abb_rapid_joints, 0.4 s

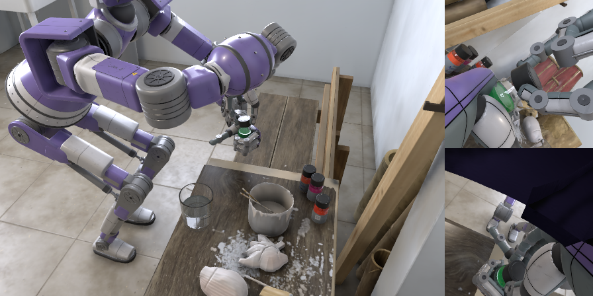R joints 136 29 -85 87 117 -105 -108, 523 -99 386, 21 -4 -98, -96 17 -21, 26, tips 16 27 124, 24 67 126, 6 67 125, -10 42 56. L joints 87 28 -75 101 61 1 79, 509 -160 331, -26 -97 0, -97 26 0, 30, tips 15 12 123, 20 -33 74, 5 -32 74, -9 -28 68. Torso joints 160. Camera 677 -895 942, -20 75 -63, 97 26 0
T_ROB_R: MoveAbsJ [135.8,29.5,-85.1,86.6,116.7,-105.4,-107.7], vmax, fine, tool0;
T_ROB_R: g_MoveTo 25.5;
T_ROB_R: Set_thumb [15.9,26.7,124.2];
T_ROB_R: Set_index [24.3,67.1,125.5];
T_ROB_R: Set_middle [6.2,67.3,125.3];
T_ROB_R: Set_ring [-10.0,42.2,56.0];
T_ROB_L: MoveAbsJ [86.6,27.9,-75.2,101.0,60.7,1.1,79.2], vmax, fine, tool0;
T_ROB_L: g_MoveTo 30.0;
T_ROB_L: Set_thumb [15.2,12.2,123.0];
T_ROB_L: Set_index [19.9,-33.3,74.4];
T_ROB_L: Set_middle [5.3,-32.1,73.6];
T_ROB_L: Set_ring [-9.4,-28.1,68.5];
Set_torso [159.6];

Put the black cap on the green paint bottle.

T_ROB_R: MoveAbsJ [137.7,25.1,-93.3,73.5,127.4,-108.6,-116.0], vmax, fine, tool0;
T_ROB_R: g_MoveTo 10.7;
T_ROB_R: Set_thumb [16.2,43.1,119.5];
T_ROB_R: Set_index [22.9,58.2,123.3];
T_ROB_R: Set_middle [6.0,59.2,122.8];
T_ROB_R: Set_ring [-10.0,41.9,56.7];
T_ROB_L: MoveAbsJ [86.3,27.8,-74.7,101.2,60.6,0.7,78.9], vmax, fine, tool0;
T_ROB_L: g_MoveTo 31.0;
T_ROB_L: Set_thumb [15.1,12.0,123.1];
T_ROB_L: Set_index [20.1,-34.4,70.2];
T_ROB_L: Set_middle [5.3,-33.8,69.6];
T_ROB_L: Set_ring [-9.5,-30.0,65.1];
